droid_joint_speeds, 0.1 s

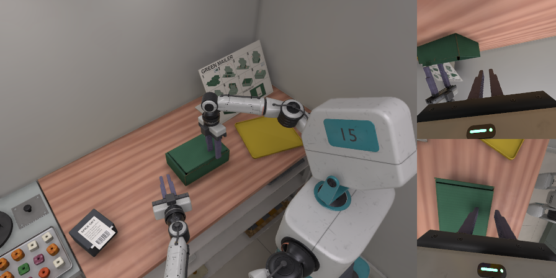R joints 102 1 -101 41 112 -97 -41, 565 -49 101, -13 3 -99, -98 17 13, 48. L joints 77 74 -92 120 -4 -17 88, 585 206 141, 85 -48 -21, 49 87 -1, 16. Torso joints 314. Base. Camera 2 571 1108, 47 -48 -74, -72 -69 0

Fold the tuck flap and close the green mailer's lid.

[0.09, 0.09, 0.03, 0.19, 0.03, -0.03, 0.11, 0.62, 0.00, 0.02, 0.01, 0.03, -0.01, -0.01, 0.00, 0.87, 0.000, 0.000, 0.000, 0.00]
